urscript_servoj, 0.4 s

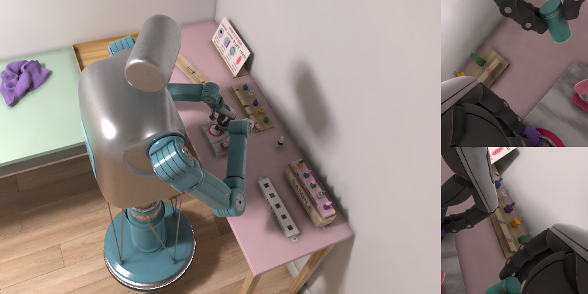R joints 37 17 -57 105 21 -70 25, 445 11 897, 5 4 -100, 79 62 6, 14, tips 16 30 124, 24 58 125, 6 60 126. L joints 16 19 -34 111 9 -87 31, 409 136 840, -19 4 -98, -97 11 19, 0, tips 15 -41 124, 21 -53 125, 4 -52 125. Torso joints 367. Base. Camera -157 -846 2213, 30 51 -80, 91 -40 9
servoj([0.6497, 0.2980, -0.9939, 1.8340, 0.3627, -1.2219, 0.4372]) # right
rq_move(219) # right
set_thumb([0.016, 0.030, 0.124]) # right
set_index([0.024, 0.058, 0.125]) # right
set_middle([0.006, 0.060, 0.126]) # right
servoj([0.2861, 0.3324, -0.5969, 1.9400, 0.1547, -1.5223, 0.5446]) # left
rq_move(255) # left
set_thumb([0.015, -0.041, 0.124]) # left
set_index([0.021, -0.053, 0.125]) # left
set_middle([0.004, -0.052, 0.125]) # left
set_torso([0.367])
set_base([0.000, 0.000, 0.0000])

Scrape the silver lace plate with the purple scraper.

rq_move(255) # right
set_thumb([0.016, 0.048, 0.118]) # right
set_index([0.023, 0.051, 0.122]) # right
set_middle([0.006, 0.050, 0.122]) # right
servoj([0.2896, 0.3395, -0.5888, 1.9507, 0.1643, -1.5316, 0.5402]) # left
set_thumb([0.016, -0.057, 0.117]) # left
set_index([0.020, -0.043, 0.120]) # left
set_middle([0.005, -0.044, 0.121]) # left
set_base([0.000, 0.000, 0.0001])
